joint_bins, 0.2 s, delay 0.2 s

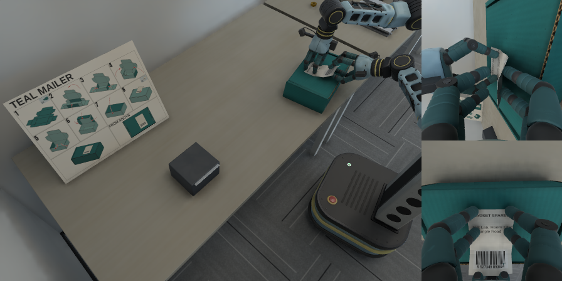R joints 31 -2 -42 74 19 -99 132, 465 -11 846, 0 1 -100, -2 -100 -1, 37, tips 18 -27 131, 19 27 131, -19 27 131, -19 -27 132. L joints -14 7 -55 103 112 57 -106, 391 -9 872, 91 -2 -42, -42 0 -91, 16, tips 19 22 130, 19 -10 128, -19 -12 128, -19 20 130. Torso joints 780. Base. Camera 276 957 1619, 33 -47 -81, -83 -56 -1

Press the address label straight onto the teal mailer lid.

128 128 128 128 128 128 128 85 128 128 128 128 128 128 128 128 128 128 128 127 124 130 126 131 125 130 130 0 128 130 130 128 122 133 128 122 132 128 134 132 128 128 128 128
